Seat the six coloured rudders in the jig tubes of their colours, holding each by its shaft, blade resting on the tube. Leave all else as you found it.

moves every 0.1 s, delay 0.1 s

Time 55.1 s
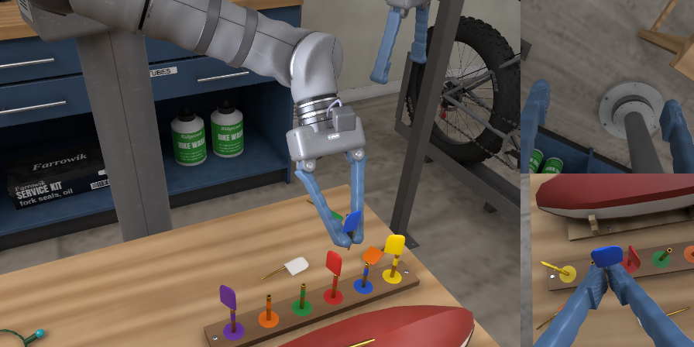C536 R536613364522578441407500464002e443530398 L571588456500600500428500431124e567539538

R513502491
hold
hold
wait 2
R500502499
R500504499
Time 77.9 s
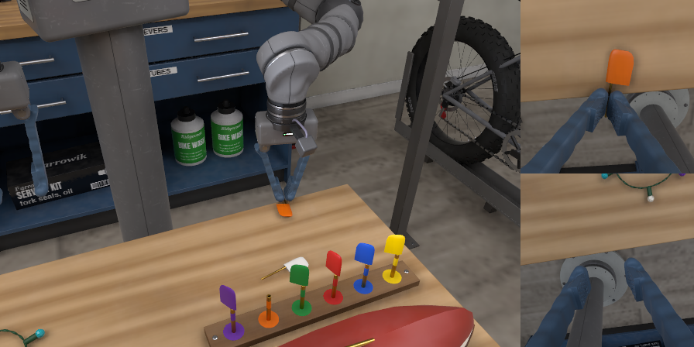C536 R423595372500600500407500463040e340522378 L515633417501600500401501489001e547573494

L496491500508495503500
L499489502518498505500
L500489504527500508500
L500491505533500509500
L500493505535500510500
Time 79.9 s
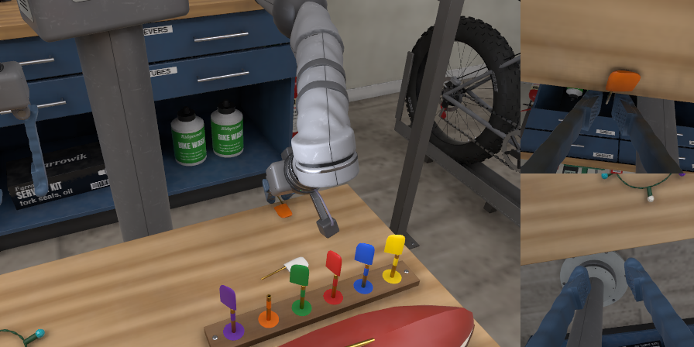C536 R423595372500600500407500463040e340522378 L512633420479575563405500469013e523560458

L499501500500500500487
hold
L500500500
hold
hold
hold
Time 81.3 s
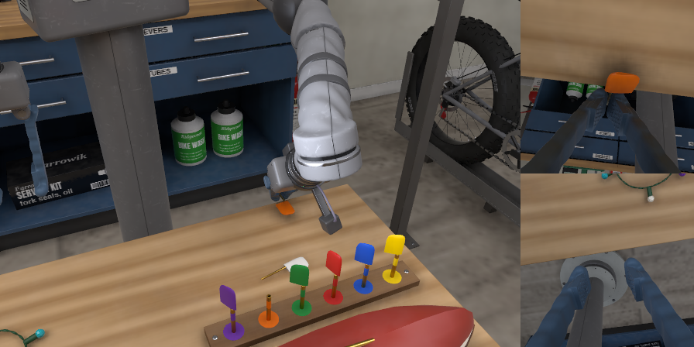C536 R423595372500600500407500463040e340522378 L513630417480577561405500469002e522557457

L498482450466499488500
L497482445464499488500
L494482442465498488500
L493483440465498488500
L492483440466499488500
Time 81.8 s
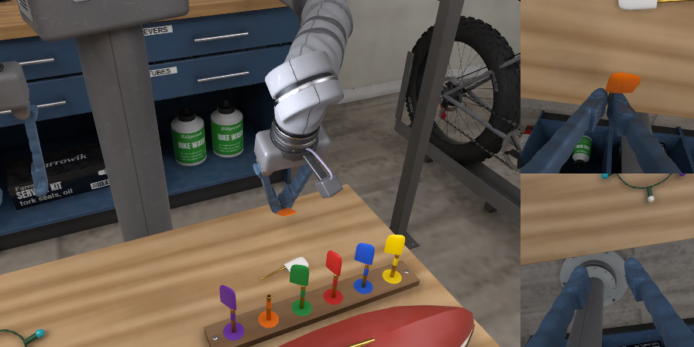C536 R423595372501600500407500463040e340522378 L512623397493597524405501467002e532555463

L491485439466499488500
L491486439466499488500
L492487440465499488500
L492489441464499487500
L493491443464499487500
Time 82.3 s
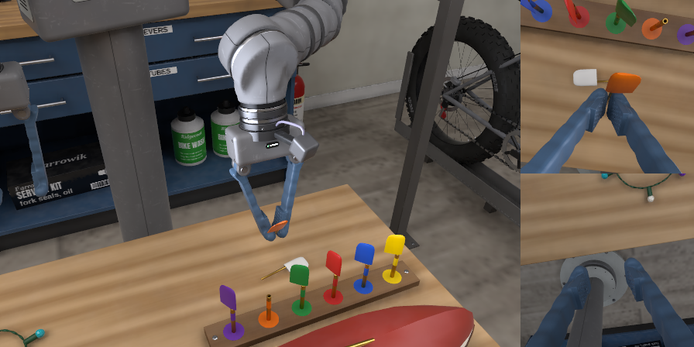C536 R423595372500600500407500463040e340522378 L509616372510597477406501465002e532558465

L494493447466499487500
L496496454469500489500
L498500465477500492500
L500503476486500495500
L501504487
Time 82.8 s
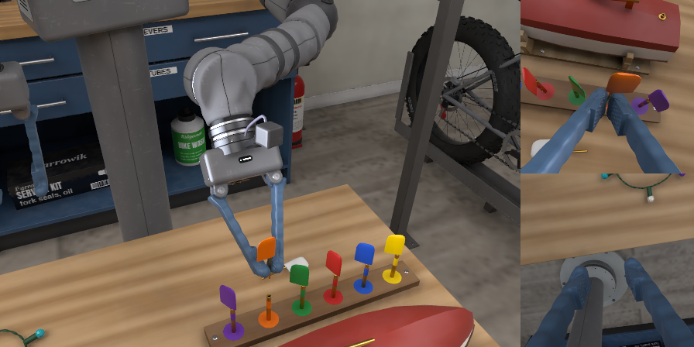C536 R423595372500600500407500463040e340522378 L506613351525574438407500463002e529566465

L500503494
hold
hold
hold
L500503500500500501500
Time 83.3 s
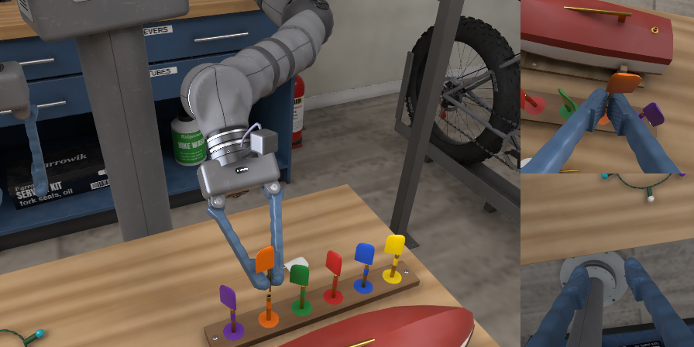C536 R423595372500600500407500463040e340522378 L506614347526570434407500463002e527567465

L499505500500500502500
L500506501
L500507501
L500507500
L500508500
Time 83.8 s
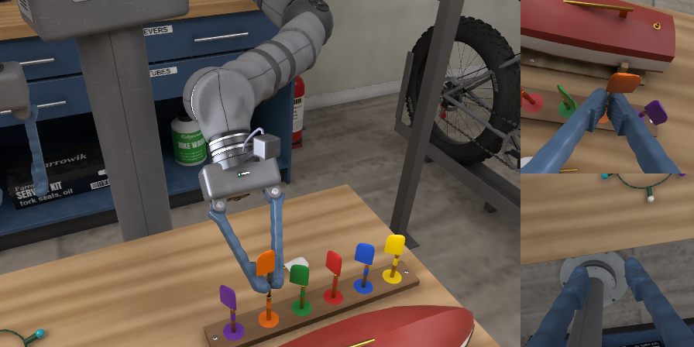C536 R423595372500600500407500463040e340522378 L506616347525570434407498463002e527568465

L500508500
L500507500
L500505500
hold
hold
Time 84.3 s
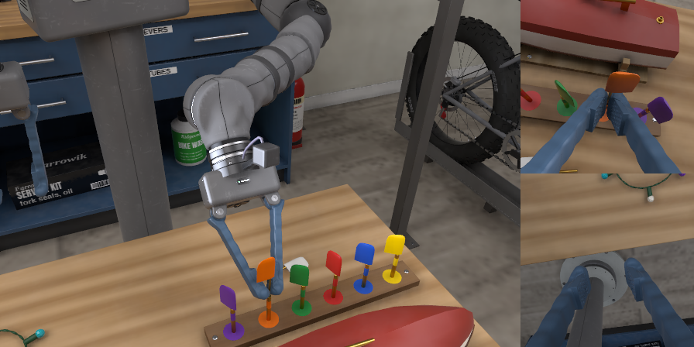C536 R423595372500600500407500463040e340522378 L506619347525570434407498463002e526570466

hold
hold
L500501500501500500510
L500501500501500500507
hold
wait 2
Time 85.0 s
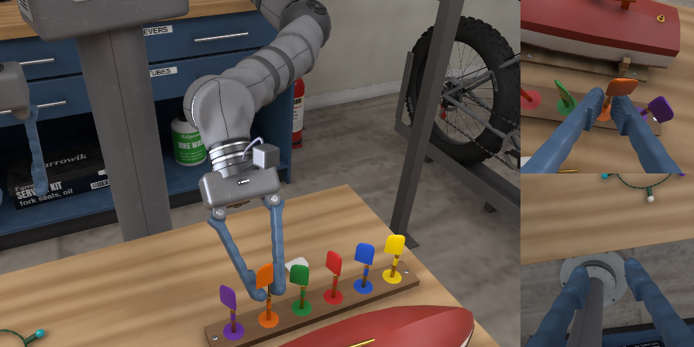C536 R423595372500600500407500463040e340522378 L506619347525571434407499463013e526569465

L500501500
L500503500
L499510502
L497514507
L492510522501500501500
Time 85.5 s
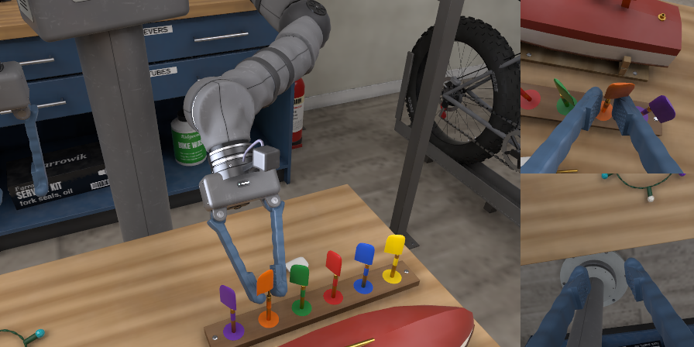C536 R423595372500600500407500463040e340522378 L506620347525571434407499463013e526570466

L487499538503500501500e516508519
L482484551508500503500e522500519
L482472557514500505540e522490513
L483464558519500507540e519480505
L485462555522500508540
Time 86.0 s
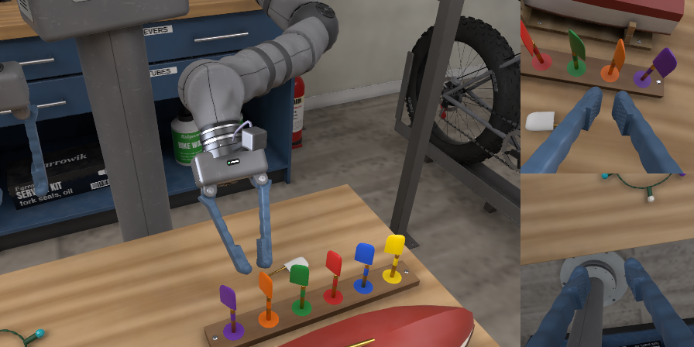C536 R423595372501600500407501463040e340522378 L501619363523576439407498463013e532572472

L487472544520501507540
L491483532516501505540
L495493518511500503540
L498497509506500501540
L499499503503500501540
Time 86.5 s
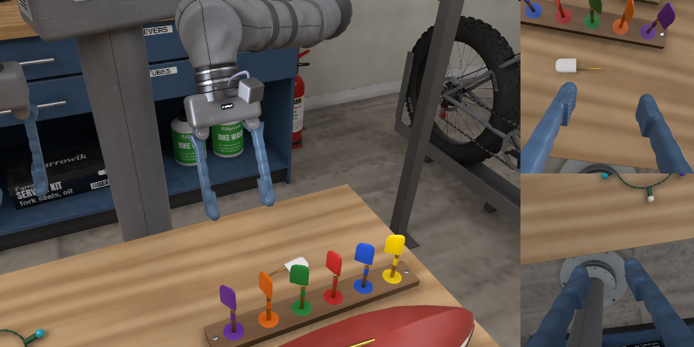C536 R423595372500600500407500463040e340522378 L497608380516590459407499463082e537564472

L500500501501500500526
hold
hold
hold
hold
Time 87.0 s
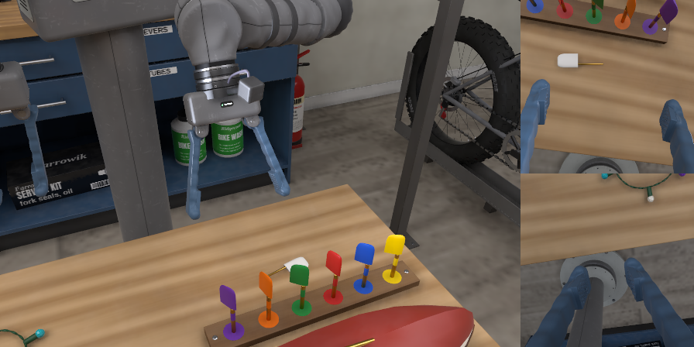C536 R423595372500600500407500463040e340522378 L496608380515591461407500463124e536563471

hold
hold
hold
hold
hold
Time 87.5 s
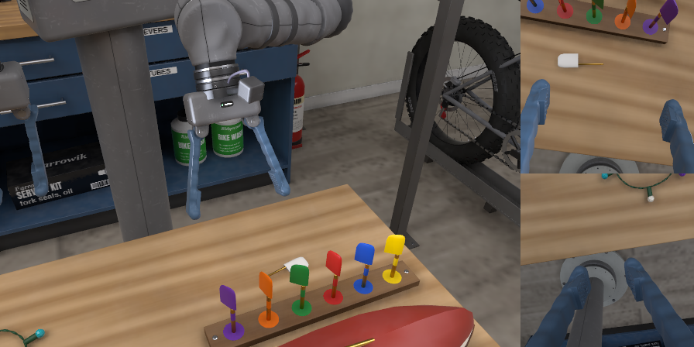C536 R423595372500600500407500463040e340522378 L496608380516591461407500463124e536563471

hold
hold
hold
hold
hold
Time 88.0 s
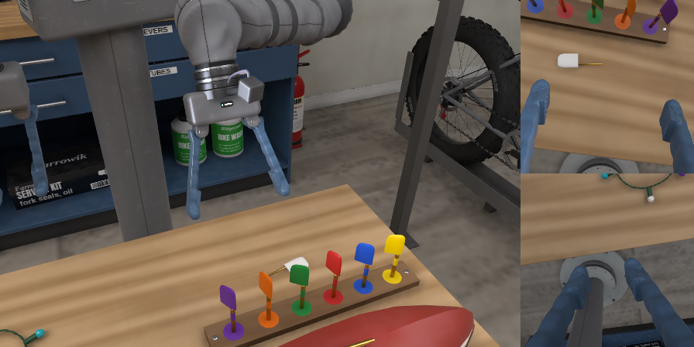C536 R423595372500600500407500463040e340522378 L496608380516591461407500463124e536563471

done
